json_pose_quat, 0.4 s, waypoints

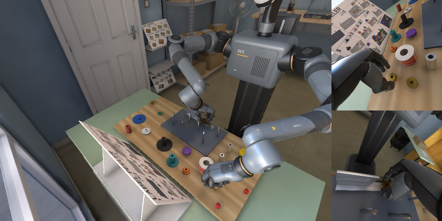R 452 -57 44, 0 -1 -100, -88 47 -1, 17, tips 16 30 123, 25 64 124, 6 64 124, -13 40 61. L 710 180 56, 0 -1 -100, -61 79 0, 38, tips 17 -20 124, 26 -74 125, 6 -75 125, -13 -40 67. Base. Camera 1032 287 662, -52 -57 -64, -70 71 -6
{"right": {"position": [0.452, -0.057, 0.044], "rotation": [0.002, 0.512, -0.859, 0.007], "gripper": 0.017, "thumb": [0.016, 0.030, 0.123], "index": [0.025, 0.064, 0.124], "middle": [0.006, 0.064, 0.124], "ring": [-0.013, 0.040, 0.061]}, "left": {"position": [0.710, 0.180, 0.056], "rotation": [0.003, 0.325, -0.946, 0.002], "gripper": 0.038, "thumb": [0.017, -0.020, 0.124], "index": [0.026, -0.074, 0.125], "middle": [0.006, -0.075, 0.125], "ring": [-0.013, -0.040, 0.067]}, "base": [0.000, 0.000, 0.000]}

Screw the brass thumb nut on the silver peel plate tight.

{"right": {"rotation": [-0.001, 0.280, -0.960, 0.002], "gripper": 0.005, "index": [0.025, 0.065, 0.124], "middle": [0.006, 0.065, 0.124]}, "left": {"position": [0.710, 0.179, 0.056], "thumb": [0.017, -0.020, 0.123], "index": [0.026, -0.075, 0.125], "middle": [0.006, -0.074, 0.125], "ring": [-0.013, -0.040, 0.066]}}
